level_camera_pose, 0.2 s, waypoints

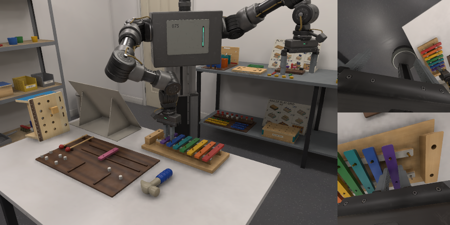R -13 582 1181, 0 100 0, -81 0 59, 23. L 498 243 1049, 0 100 0, -99 0 -14, 110. Base. Camera 643, -1 36 93, 100 3 0
R497645545500600500419500559023 L625561512500600500401500486110 B500500500

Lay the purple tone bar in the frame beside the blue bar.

R497645545500600500419500559038
